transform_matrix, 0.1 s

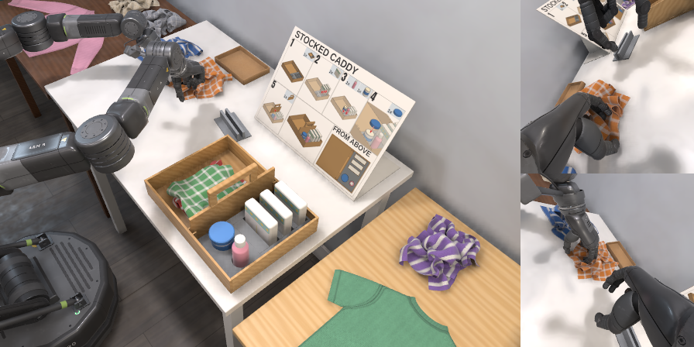R 652 -173 952, 0 0 -100, 87 50 0, 47, tips 15 16 124, 24 78 125, 6 78 125, -10 40 66, -21 39 60. L 698 -16 866, 2 -3 -100, -64 77 -3, 46, tips 14 -17 124, 23 -77 125, 6 -77 125, -10 -41 66, -21 -39 59. Base. Camera 148 -1125 1805, 42 50 -76, 78 -63 1
right matrix: -0.496 0.868 0.002 0.652 0.868 0.496 0.002 -0.173 0.001 0.003 -1.000 0.952; gripper: 0.047; thumb: 0.015 0.016 0.124; index: 0.024 0.078 0.125; middle: 0.006 0.078 0.125; ring: -0.010 0.040 0.066; little: -0.021 0.039 0.060
left matrix: -0.767 -0.641 0.021 0.698 -0.641 0.767 -0.027 -0.016 0.002 -0.034 -0.999 0.866; gripper: 0.046; thumb: 0.014 -0.017 0.124; index: 0.023 -0.077 0.125; middle: 0.006 -0.077 0.125; ring: -0.010 -0.041 0.066; little: -0.021 -0.039 0.059
base: 0.000 0.000 0.000

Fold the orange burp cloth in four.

right matrix: -0.497 0.868 0.002 0.652 0.868 0.497 0.002 -0.173 0.001 0.002 -1.000 0.952
left matrix: -0.767 -0.642 0.013 0.699 -0.642 0.767 -0.021 -0.018 0.003 -0.025 -1.000 0.865; gripper: 0.045; thumb: 0.015 -0.017 0.124; ring: -0.010 -0.041 0.065
